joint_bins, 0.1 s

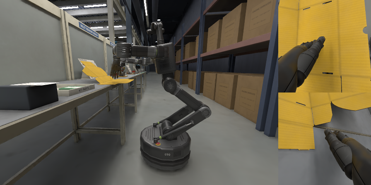R joints 86 61 -71 82 102 -70 -37, 560 -335 859, -4 -6 -100, 58 81 -7, 29, tips 55 104 74, 27 143 97, 5 153 102, -18 145 97, -41 124 84. L joints 97 41 -81 111 89 -85 11, 435 123 879, -21 34 -92, -48 78 40, 28, tips 55 -104 75, 26 -141 100, 4 -153 102, -18 -145 97, -40 -123 85. Torso joints 191. Base. Camera 137 1257 938, 10 -98 -18, -99 -10 -2

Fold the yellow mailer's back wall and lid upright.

121 121 132 116 135 137 115 77 128 128 128 128 128 128 128 128 128 128 128 128 128 128 128 127 128 127 127 127 128 127 76 128 128 128 128 128 128 128 128 128 128 128 128 128 128 128 128 128 128 128
